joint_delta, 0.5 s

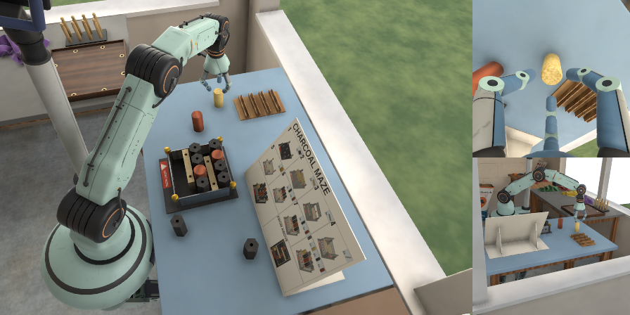R joints -52 44 61 -8 70 47, 381 493 108, 0 -1 -100, 99 13 -1, 50, tips 0 -33 146, 29 16 146, -28 17 147. Torso joints 238. Base. Camera 231 -367 932, 14 53 -84, 97 -24 1

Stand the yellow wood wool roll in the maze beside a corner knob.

R504519522496457503499t500500500i500500500m500499500
